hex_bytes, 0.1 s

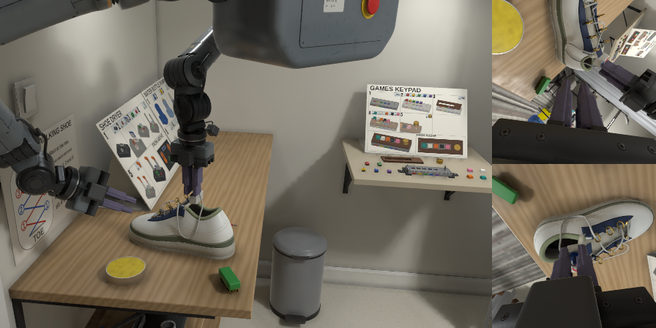R -117 474 1042, -1 100 0, -94 0 33, 13. L -249 462 925, 70 54 47, 25 -80 54, 12. Base. Camera 648, 1 36 93, 100 -3 0

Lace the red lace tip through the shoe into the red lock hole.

7F67F97967ED80689CC9E800800800800800800DEC800800800
